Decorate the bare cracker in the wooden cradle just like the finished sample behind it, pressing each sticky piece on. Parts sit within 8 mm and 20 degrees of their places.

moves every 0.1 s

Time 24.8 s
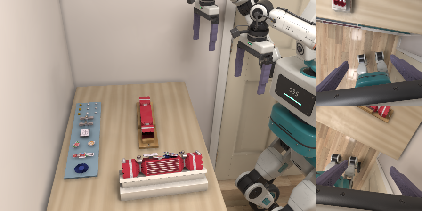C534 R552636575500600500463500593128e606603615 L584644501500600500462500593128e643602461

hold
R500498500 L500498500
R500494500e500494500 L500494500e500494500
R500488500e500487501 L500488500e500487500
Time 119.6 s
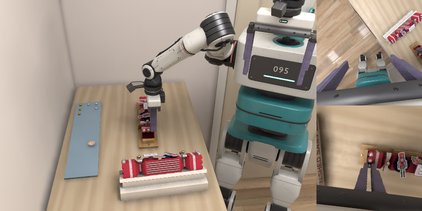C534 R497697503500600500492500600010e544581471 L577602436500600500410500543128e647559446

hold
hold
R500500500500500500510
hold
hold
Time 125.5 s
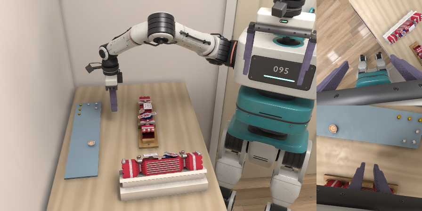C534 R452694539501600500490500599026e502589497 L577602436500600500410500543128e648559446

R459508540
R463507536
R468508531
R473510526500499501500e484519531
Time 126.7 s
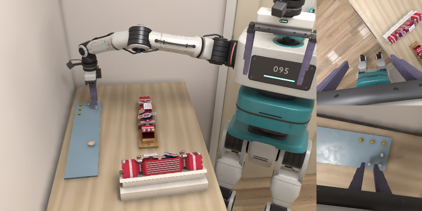C534 R427703564500600500489500599026e485608524 L577602436500600500410500543128e647559446

R500506499
R500512499
R500516500
R500517500
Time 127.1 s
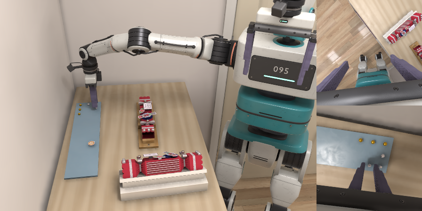C534 R427707563500600500488500599026e485610524 L577602436500600500410500543128e647559446

R500514500
R501510500
R500505500
hold
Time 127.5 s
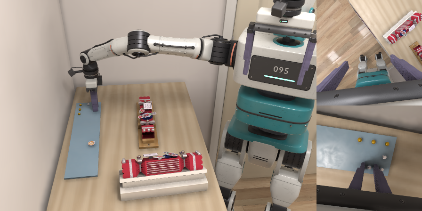C534 R428711563500600500488500599026e484613525 L577602436500600500410500543128e647559446

hold
R500500500500500500474
hold
hold
hold
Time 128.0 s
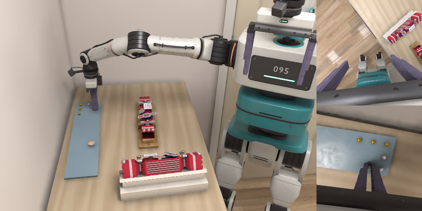C534 R427711564500600500489500599010e484613525 L577602436500600500410500543128e647559446

hold
hold
R500492500e502492500
R501483500
R503473500
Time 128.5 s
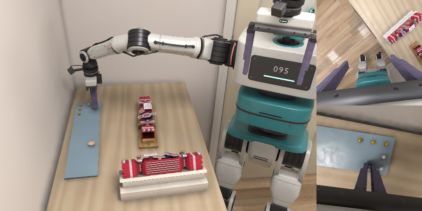C534 R428708563500600500488500599010e485610525 L577602436500600500410500543128e647559446

R508466501
R524465501
R542469503e518461477
R554478504501501500500e521461478
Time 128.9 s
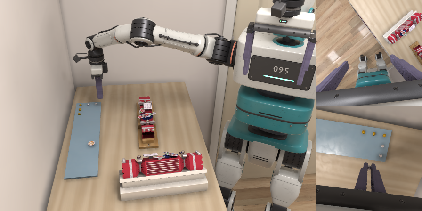C534 R437694564499600500489500599010e490597518 L577602436500600500410500543128e647559446

R559488504e521467480
R560492504e520473484
R559493503500501498500e519476488
R555494503
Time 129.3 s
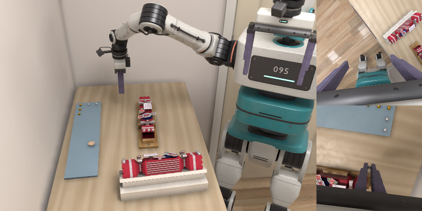C534 R463689565499600500490500600010e499584511 L577602436500600500410500543128e647560446

R549496503
R540504502500501499500
R530512502
R516518502
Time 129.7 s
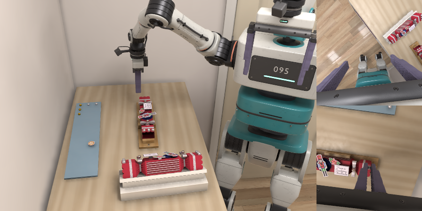C534 R480690566499600500491500600010e503578510 L577602436500600500410500543128e647560446

R506521501
R501518500
R499512500
R500506500
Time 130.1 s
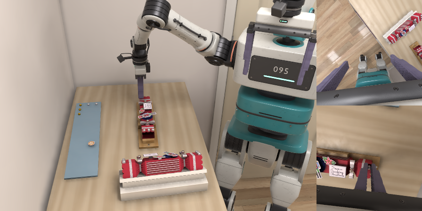C534 R482697566500600500491500600010e500581513 L577602436500600500410500543128e647560446

hold
hold
hold
R499500500500500500510
hold
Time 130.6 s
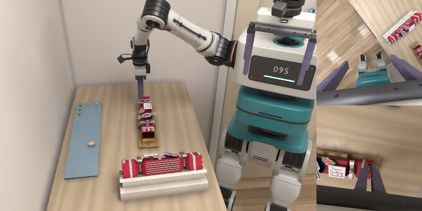C534 R482698566500600500491500600010e500581513 L577602436500600500410500543128e647560446

R500500500
hold
hold
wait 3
R500493500e503496498
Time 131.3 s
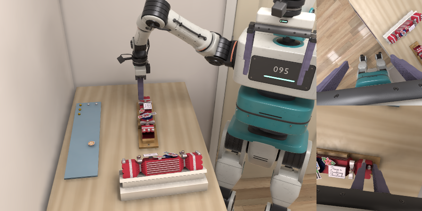C534 R482698566500600500491500600020e500581513 L577602436500600500410500543128e647560446

R499485500500500500506e507493495
R493477500e508494491
R484476501e505498492
R467488503e494508499
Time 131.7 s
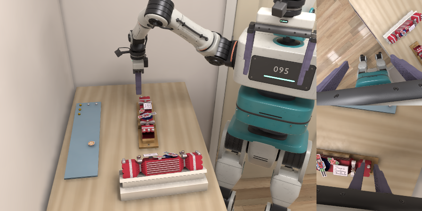C534 R478689566499600500491500600026e503579510 L577602436500600500410500543128e647560446

R451503505e482519508
R443511505500499499500e477526514
R442512505500499500500e478527517
R443512504e480528520
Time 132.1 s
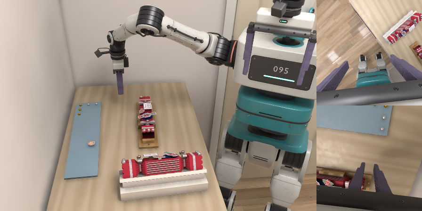C534 R456692569501600500490500600026e494589515 L577602436500600500410500543128e648559446

R444511504
R447511504500499501500
R452510504
R460511503
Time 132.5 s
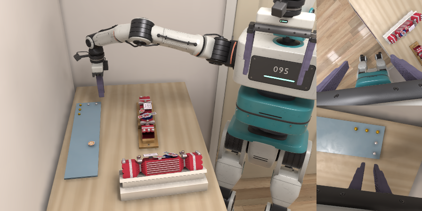C534 R433696571502600500489500599026e486603525 L577602436500600500410500543128e648560446

R466512503499499502500
R472512502
R478511502
R484509501
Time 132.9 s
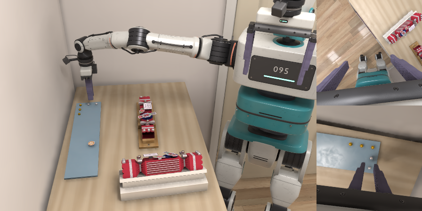C534 R421701572501600500489500599026e483614535 L577602436500600500410500543128e647560446

R489506501
R494503500
hold
hold
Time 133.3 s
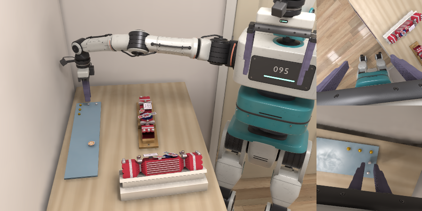C534 R418703572500600500489500599026e483618539 L577602436500600500410500543128e647560446

hold
R499505500
R500511501
R500515501
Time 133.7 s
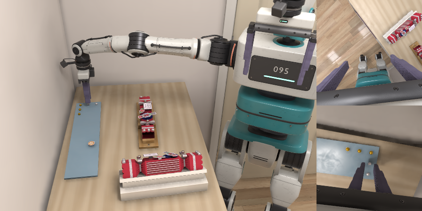C534 R418706572500600500489500599026e483619539 L577602436500600500410500543128e647560446

R500516500e500507505
R500514500
R500510500
hold
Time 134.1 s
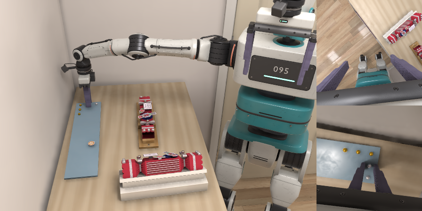C534 R418711572500600500489500599026e483622541 L577602436500600500410500543128e647559446

R500501500
R500500500500500500474
hold
hold
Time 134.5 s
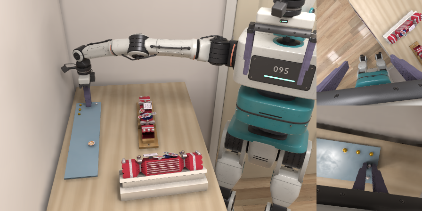C534 R418711572500600500489500599011e483622541 L577602436500600500410500543128e647559446

hold
R500500500
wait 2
R500492500
R500483500
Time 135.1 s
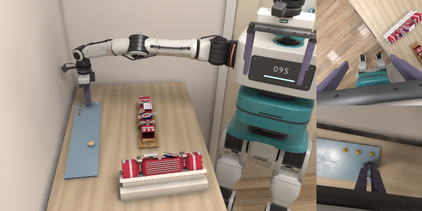C534 R418710572500600500489500599010e483622540 L577602436500600500410500543128e647559446

R503472499
R508466499
R520468498e504464477
R532474498e509460470
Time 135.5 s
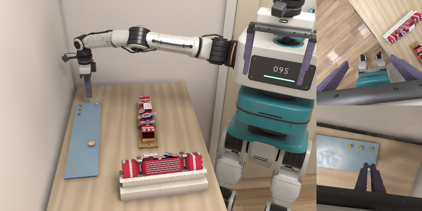C534 R422697571499600499489501599010e484610534 L577602436500600500410500543128e647559446

R541480498e512461468
R551487497e516463467
R559492496501501499500e519465469
R562494496e520469473
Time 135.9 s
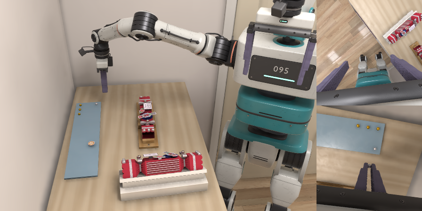C534 R443691570498600500489500599010e491593520 L577602436500600500410500543128e647559446

R563494496e520473478
R562495496500500498500e520475483
R559496496500501498500e520478486
R554496496e518481489
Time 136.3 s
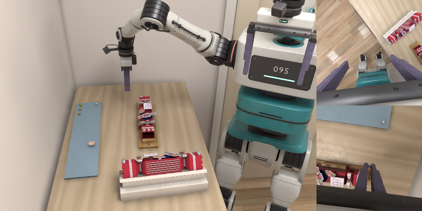C534 R469688568498600500491500600010e500581512 L577602436500600500410500543128e647560446

R547499496e515485492
R538507497e508491498
R526515498e501497503
R513520499e494503507
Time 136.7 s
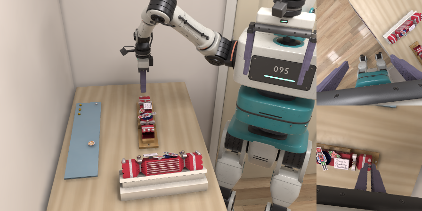C534 R486690567499600500491500600010e505576511 L577602436500600500410500543128e647559446

R504521500500501499500e492506509
R501517500e493505508
R500510500
R500504500
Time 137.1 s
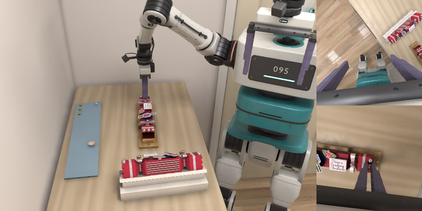C534 R487697567500600500492500600010e502578514 L577602436500600500410500543128e647559446

hold
hold
R500500500500500500510
hold
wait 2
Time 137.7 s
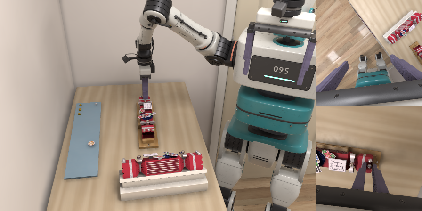C534 R487698567500600500492500600020e501578514 L577602436500600500410500543128e647559446

hold
hold
R499492500
R498483500500500500506
R489478501
